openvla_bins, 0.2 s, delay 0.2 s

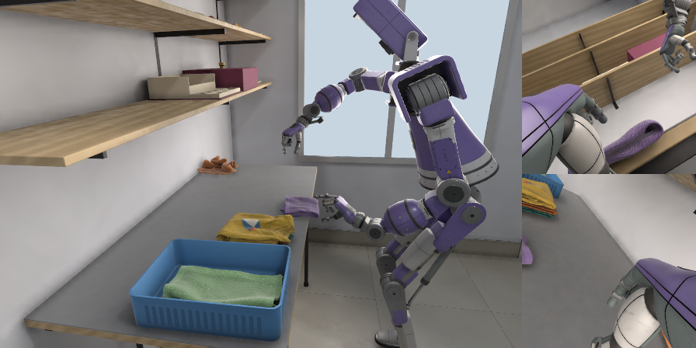R 140 -109 1604, -9 96 25, -88 4 -48, 28, tips 15 17 124, 15 76 125, 6 44 74, -10 40 66. L 238 136 1329, -82 18 54, 31 94 15, 58, tips 14 3 124, 15 -96 125, 7 -43 74, -10 -40 66. Base. Camera 569, -3 -95 -32

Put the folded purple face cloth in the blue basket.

128 128 128 128 128 128 73 128 128 128 128 128 128 128 128 128 128 128 128 116 125 129 128 128 129 137 128 126 128 128 131 128 128 128 128 128 129 128 128 128 128
